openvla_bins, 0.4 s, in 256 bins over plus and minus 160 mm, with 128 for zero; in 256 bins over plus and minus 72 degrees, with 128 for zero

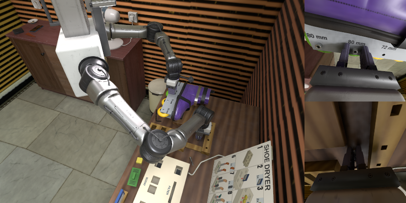R 253 183 1018, 3 69 72, 96 19 -22, 9. L 121 -68 1122, 4 69 72, -37 68 -64, 30. Base. Camera 878, -3 -70 -72

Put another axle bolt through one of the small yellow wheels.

128 126 126 128 129 129 1 128 127 127 128 127 127 81 128 128 128
